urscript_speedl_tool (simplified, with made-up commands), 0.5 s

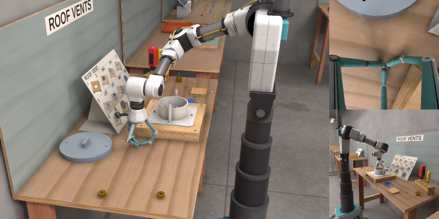R -110 871 1408, 0 100 0, 42 0 91, 14, tips 0 -13 167, 11 6 167, -12 6 167. Base. Camera 850, 0 43 90, 100 0 0

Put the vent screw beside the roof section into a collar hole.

speedl(in_tool([-0.001, -0.002, -0.002, 0.00, 0.00, 0.00]), a=5)
rq_move(248)
set_thumb([0.000, 0.013, 0.000])
set_index([-0.007, -0.004, 0.000])
set_middle([0.008, -0.003, 0.000])
set_base([0.000, 0.000, 0.000])
